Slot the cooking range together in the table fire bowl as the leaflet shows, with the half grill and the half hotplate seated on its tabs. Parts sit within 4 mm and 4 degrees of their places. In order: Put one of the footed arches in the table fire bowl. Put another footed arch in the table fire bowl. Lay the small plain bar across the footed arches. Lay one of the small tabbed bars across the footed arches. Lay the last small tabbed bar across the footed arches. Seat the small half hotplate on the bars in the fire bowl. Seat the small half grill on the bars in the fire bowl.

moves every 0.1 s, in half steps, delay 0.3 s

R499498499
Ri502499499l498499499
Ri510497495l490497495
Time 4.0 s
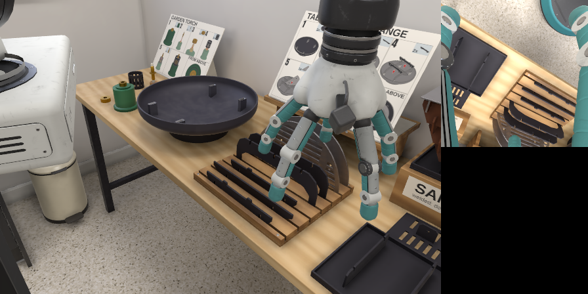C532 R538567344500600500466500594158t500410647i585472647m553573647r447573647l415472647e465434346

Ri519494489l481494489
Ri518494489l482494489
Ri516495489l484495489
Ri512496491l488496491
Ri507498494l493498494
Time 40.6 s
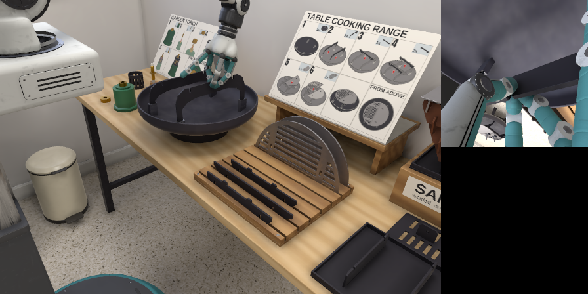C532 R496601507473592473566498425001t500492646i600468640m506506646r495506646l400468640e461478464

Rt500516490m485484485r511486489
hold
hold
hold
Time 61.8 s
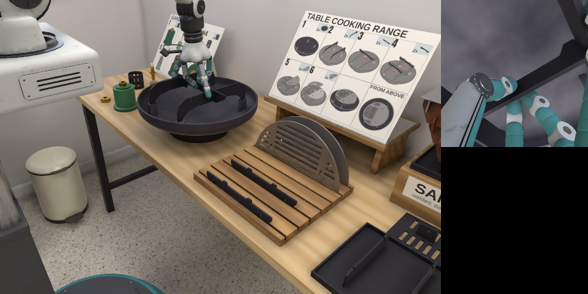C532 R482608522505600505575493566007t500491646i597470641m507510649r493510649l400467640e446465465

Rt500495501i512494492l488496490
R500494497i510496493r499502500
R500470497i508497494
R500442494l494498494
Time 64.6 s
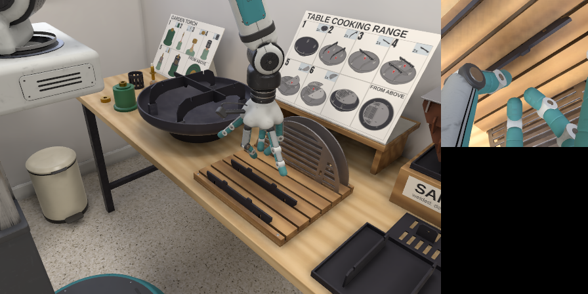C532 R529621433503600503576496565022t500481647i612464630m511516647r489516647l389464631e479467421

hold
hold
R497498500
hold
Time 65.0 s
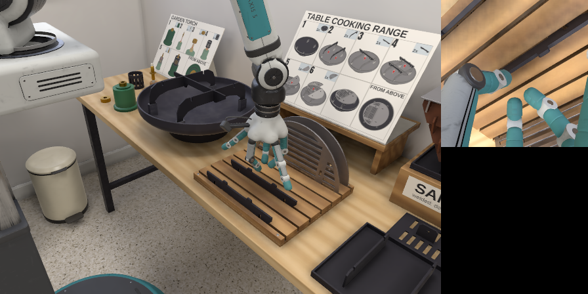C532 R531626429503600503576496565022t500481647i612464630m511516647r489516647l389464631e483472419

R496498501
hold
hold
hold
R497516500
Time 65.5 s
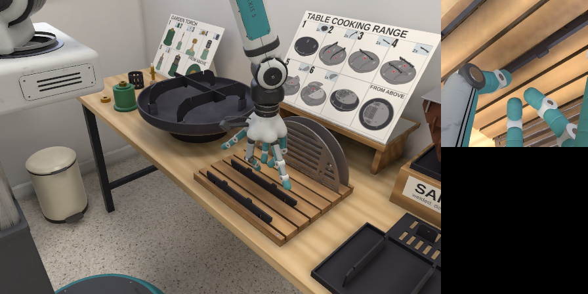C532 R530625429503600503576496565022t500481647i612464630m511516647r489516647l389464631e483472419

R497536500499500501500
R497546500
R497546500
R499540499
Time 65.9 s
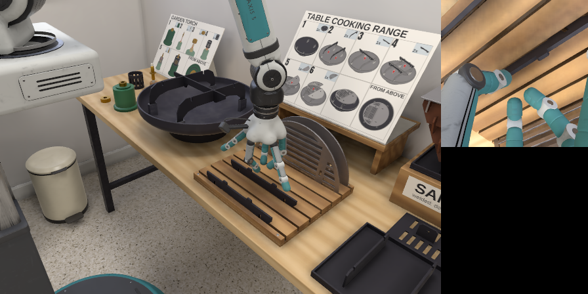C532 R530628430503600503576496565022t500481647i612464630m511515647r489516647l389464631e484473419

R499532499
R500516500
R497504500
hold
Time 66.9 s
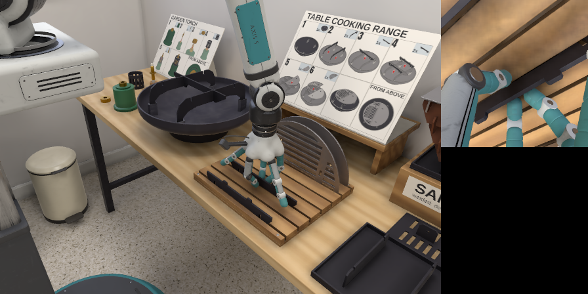C532 R530639430502600502576497565022t500482647i611464631m511515647r489515647l389464631e489483421

Rt500505500m496495500r504495500
Rt500506500m497495500r503495500
Rm495494502r505494502
Rt500508495i501500499m494493495r505493495l499500499
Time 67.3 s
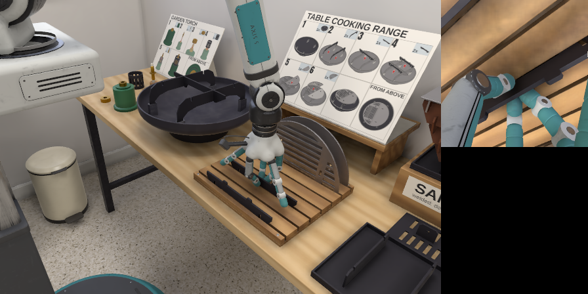C532 R530639430502600502576497565010t500487647i612463630m508510647r492510647l389464631e489483421

Rt500515489i498501502m490487487r510487487l502501502
Rt500521484i495502504m486482480r514482480l505502504
Rt500520485i493502505m487483483r513483483l507502506
Rt500519487i493502505m487481485r514481485l507502505
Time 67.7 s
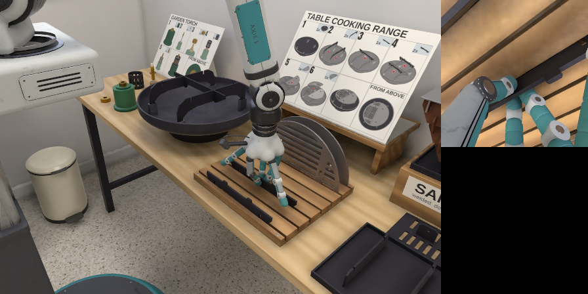C532 R530639430503600502576497565004t500491648i611464631m506508651r494508651l389464631e489483421

Ri494502505l506502505
Rt500518488i494502504l505502504
Ri494502504l505502504
Ri496501502m486481485l502501501
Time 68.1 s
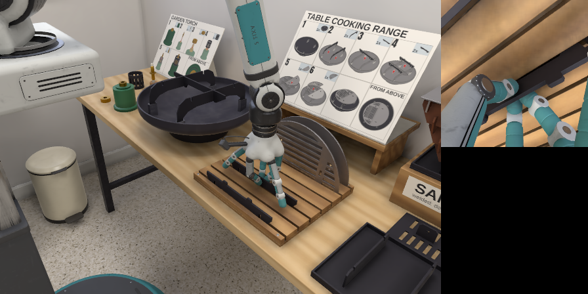C532 R530639430502600502576497565002t500493645i605466636m506508647r494508647l394466636e489483421

R499496499i496501503
Ri495501502
hold
Ri500500499l496498497
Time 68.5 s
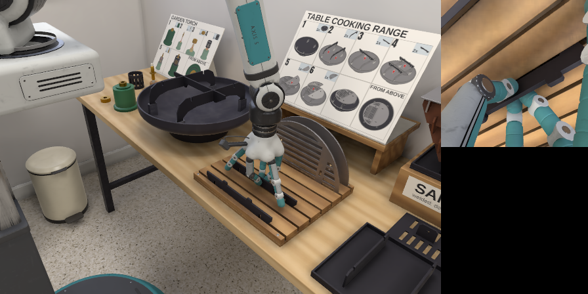C532 R530639430502600502576497565002t500493646i598468641m506508648r494508648l401468640e489483421

Ri497501501r514481484
hold
R499484499
R499466499
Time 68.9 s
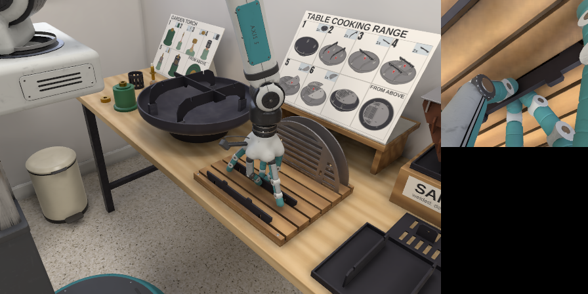C532 R530639430502600502576497565002t500493646i593469643m506508648r494508648l405469643e489483421

R499446499
R497430500
R497414500
R500398500
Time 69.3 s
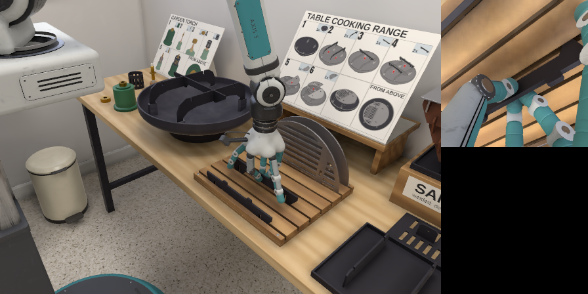C532 R530635429502600502576497565002t500493646i590470644m506508648r494508648l405469643e488480420

R498390507
R493390519
R484404542
R477422567
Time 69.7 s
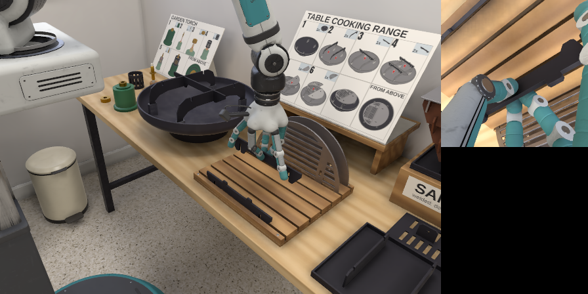C532 R530619430503600502576496565002t500493646i590471645m506508648r494508648l404469643e480467419

R471444588
R471462599
R469476603501500499500
R467482604
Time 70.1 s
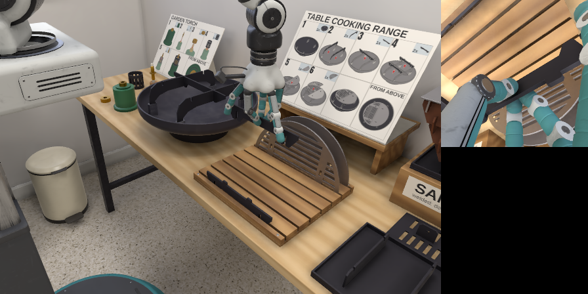C532 R526597441503600502576497565002t500493646i590471645m506508648r494508648l404469643e467454421

R467488604
R466492606503500500500
R465496604t500518489m486481484
R466496603
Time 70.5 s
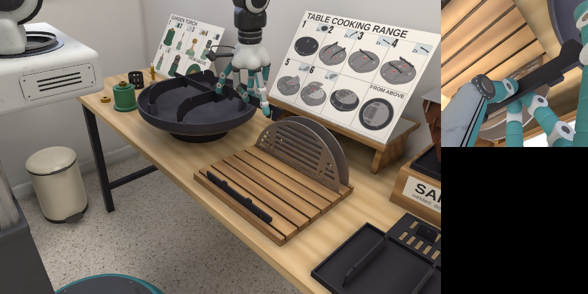C532 R521593461504600502576496565002t500493646i590471645m506508648r494508648l404469643e461451431

R467498604503500500500
R467498604
R466498603
R466498603501500499500
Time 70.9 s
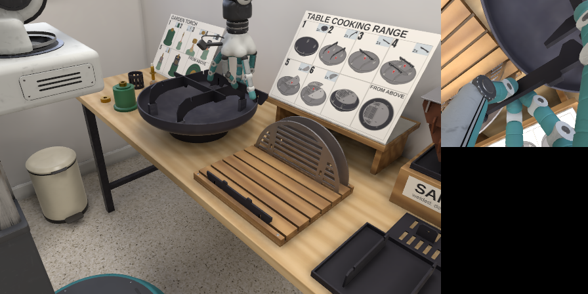C532 R513592487504600503576496565002t500493646i590471645m506508648r494508648l404469643e457454441

R467498604
R469498603
R471498599504500499500
R473496589
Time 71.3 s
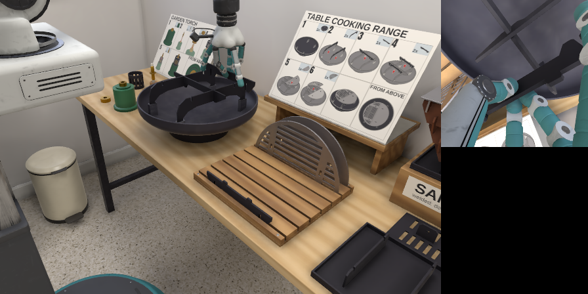C532 R508592507504600503576495565002t500493646i590471645m506508648r494508648l404469643e454459452

R478500571
R485512546
R492514524
hold
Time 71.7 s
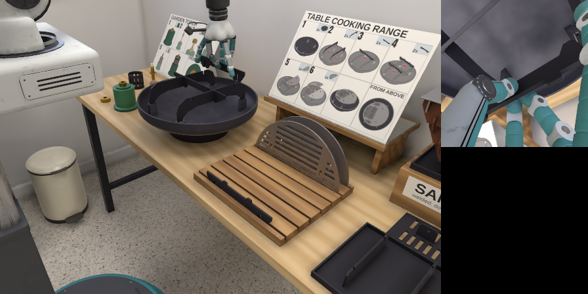C532 R501593532505600504576494565002t500493646i590471645m506508648r494508648l404469643e451466463

R499496499r515481483
hold
hold
hold
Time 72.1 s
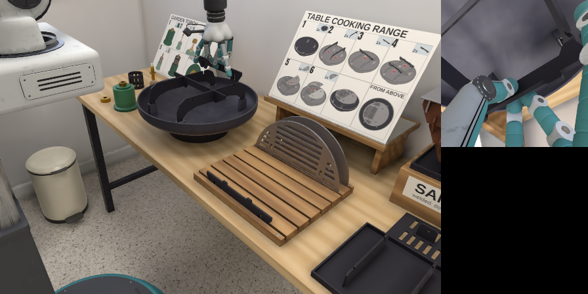C532 R499595537505600504576494565002t500493646i590471645m506508648r494508648l404469643e451470467

hold
R500498494
hold
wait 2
R500496497
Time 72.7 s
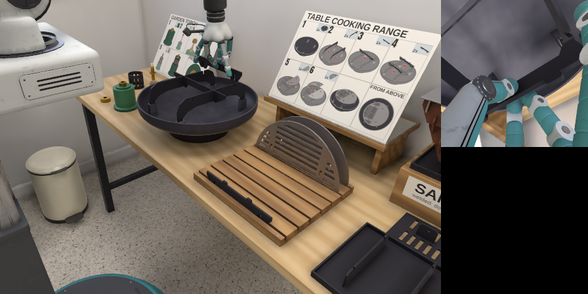C532 R499595537505600505576493565002t500493646i590471645m506508648r494508648l404469643e451470467

R500498497499500499500
R500502497
R499506499
R500506497
R499506496
R499506496
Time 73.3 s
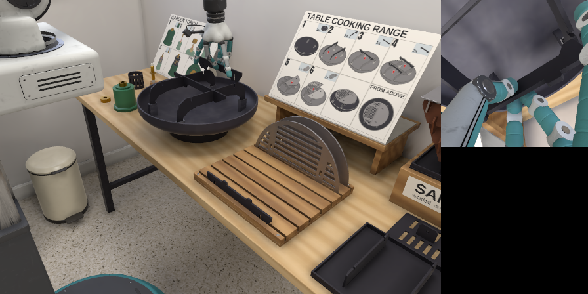C532 R500596536505600504576493565002t500493646i590471645m506508648r494508648l404469643e451470467

R499508499
R500508497
R500508497t500517489m485481483
R500506497
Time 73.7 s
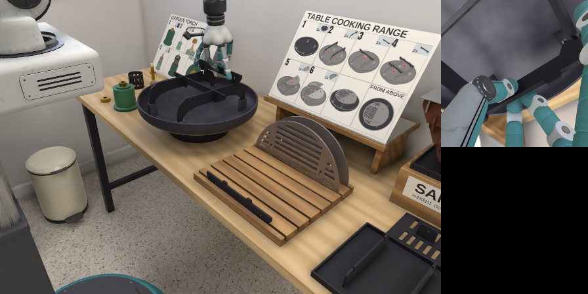C532 R499598536505600504576493565002t500493646i590471645m506508648r494508648l404469643e451472468

R500506497
R500506497499500501500
R500506497
R500506497
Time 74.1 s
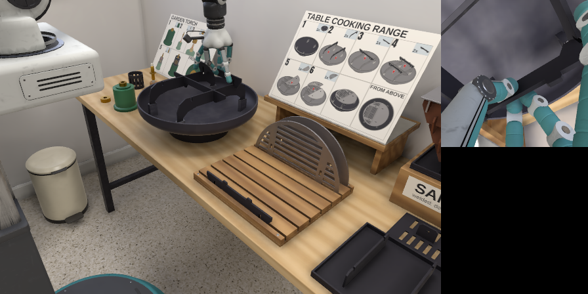C532 R499601536505600504576493565002t500493646i590471645m506508648r494508648l404469643e452473468

R499508496
R499510496
R500510497
R500506497
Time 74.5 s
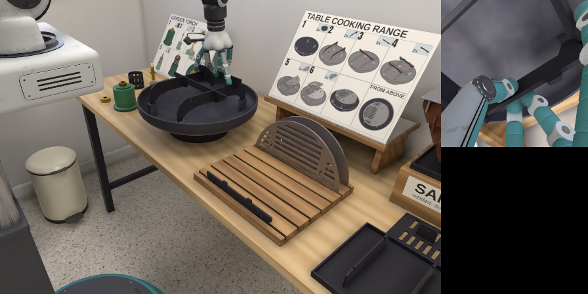C532 R499603537505600503576494565002t500493646i590471645m506508648r495508648l404469643e452475469

R500508497500500500500
R500508497
R500508497
R499508496
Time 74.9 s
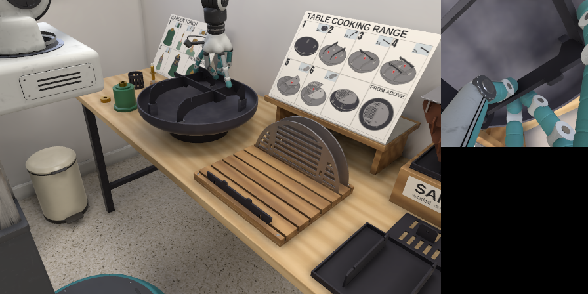C532 R499605537504600503576495565002t500493646i592470644m506508648r494508648l404469642e453476470

R499510496
R500508497
hold
hold
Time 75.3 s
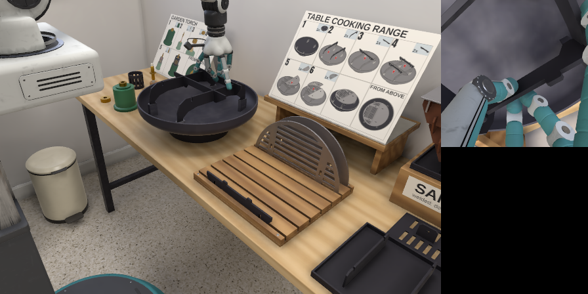C532 R499607537504600503576495565002t500493646i594470643m506508648r494508648l401468641e453478470

Rt500509495i497501502m492490493r508490493
Rt500499500i500500501m500499500r500499500l499500500
Ri499500500m500501500r500501500
R500502497i499500500r500501500
R499498496t500500499i500500499m500501499r500501499l499500499
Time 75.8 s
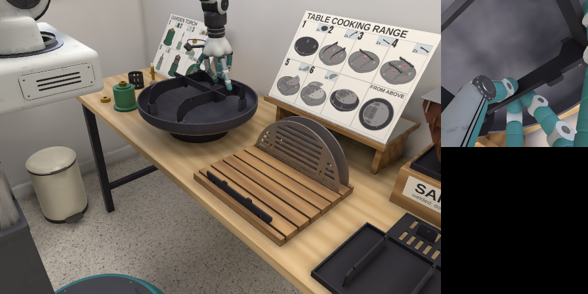C532 R499608537504600503576495565002t500492647i595470642m506508648r494508648l400468640e453478471

Ri499500501m500501499r500501499l498499498
Rt500496499i499500500m502503499r498503499l500499500
Rt500491500i508497495m504505499r496505499l495498496
Rt500491500i511495492m504505499r496505499l492497494
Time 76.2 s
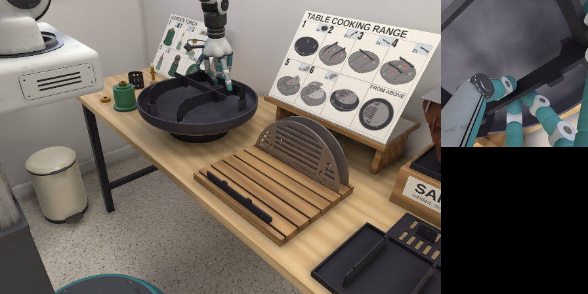C532 R499608537504600503576495565006t500490647i596470641m507509648r493509648l399468639e454478471

Rt500495501i512495492l494498495
Ri509497493m501502500l496498496
R500492497i507498495l496498497
R500470497l496499497
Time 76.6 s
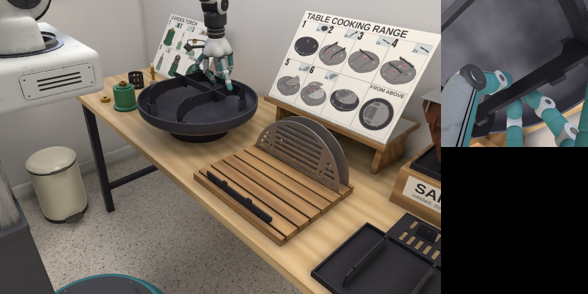C532 R499608536504600503576495565019t500482646i604467636m510514647r490514647l395466636e453478471

R500444494
R501424483l496499496
R503420465l497499497
R508442434i500500499
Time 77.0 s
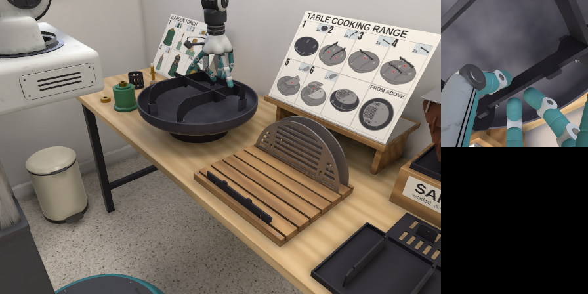C532 R500604537505600503576494565021t500482647i612464630m511515647r489515647l391465632e453476470

R512472406
R514492393l496498496
R514496393
R513498392i500500501l497499497
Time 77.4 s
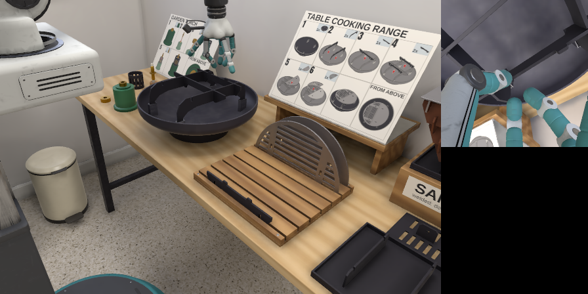C532 R500591529505600504576494565021t500482647i612464630m511515647r489515647l390465632e450465462

R513498392499500501500
R513500392i500500501l499500499
R513500392
R513498392
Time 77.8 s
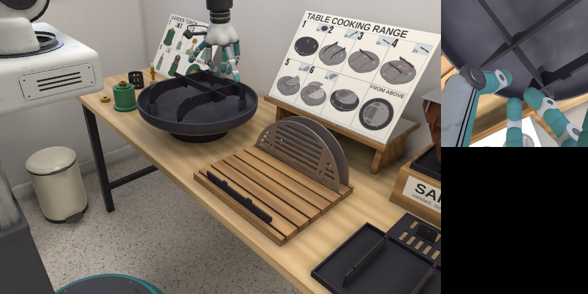C532 R503590507504600504576494565021t500482647i613464629m511515647r489515647l388463630e451455451

R514498393
R514500393
R513502392
R511508393
